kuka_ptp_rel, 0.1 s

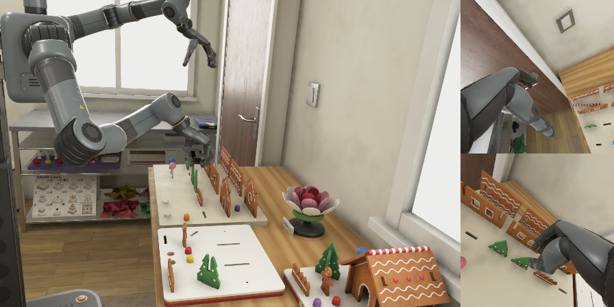R joints 4 47 -33 124 7 -78 64, 503 -229 117, 1 0 -100, 97 -25 1, 20, tips 17 28 124, 25 65 125, 6 65 124, -13 40 66. L joints 98 54 -70 88 -104 80 -124, 606 36 428, 0 0 -100, -100 0 0, 96, tips 17 13 122, 29 -106 123, 6 -107 125, -18 -107 121. Torso joints 769. Base. Camera 28 -1312 513, 46 84 -29, 88 -46 8

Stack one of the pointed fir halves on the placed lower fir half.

R: PTP_REL {A1 -0.37, A2 -0.10, A3 -0.20, A4 -0.62, A5 -0.43, A6 0.86, A7 0.08}
L: PTP_REL {A1 0.03, A2 -0.07, A3 -0.01, A4 -0.04, A5 -0.01, A6 0.03, A7 0.02}
